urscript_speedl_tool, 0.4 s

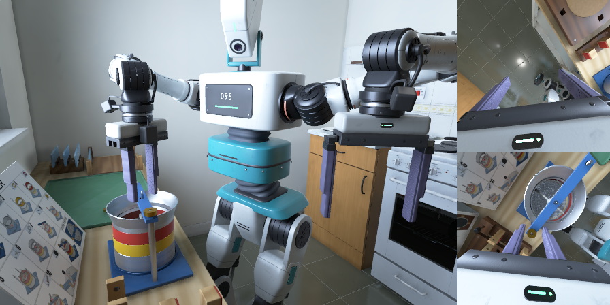R -197 246 599, 0 100 0, 57 0 82, 45. L 240 211 438, 0 100 0, -100 0 8, 128. Base. Camera 484, 0 24 97, 100 -1 0

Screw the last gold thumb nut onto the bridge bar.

speedl(in_tool([0.225, 0.040, 0.003, 0.00, 0.00, -1.31]), a=5) # right
rq_move(165) # right
speedl(in_tool([0.000, 0.000, 0.000, 0.00, 0.00, 0.00]), a=5) # left
rq_move(0) # left
set_base([0.000, 0.000, 0.000])
